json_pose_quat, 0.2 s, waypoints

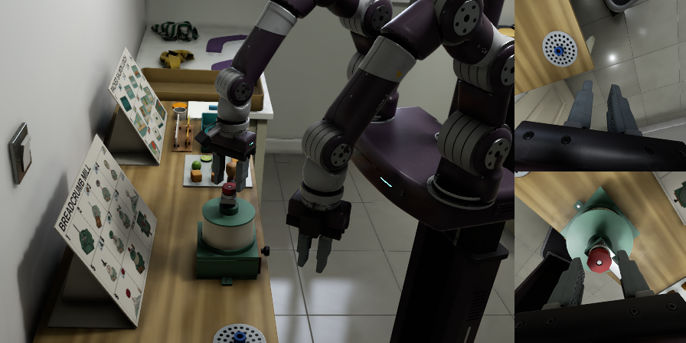R 443 -93 221, 0 1 -100, 66 -75 0, 46. L 396 249 251, -1 0 -100, -71 70 1, 23. Base. Camera 788 969 869, -31 -82 -48, -94 32 7
{"right": {"position": [0.443, -0.093, 0.221], "rotation": [0.003, -0.936, -0.352, -0.002], "gripper": 0.046}, "left": {"position": [0.396, 0.249, 0.251], "rotation": [0.003, 0.388, -0.922, -0.001], "gripper": 0.023}, "base": [0.000, 0.000, 0.000]}

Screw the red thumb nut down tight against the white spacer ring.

{"right": {"position": [0.439, -0.102, 0.241], "rotation": [-0.001, -0.927, -0.376, 0.000]}}
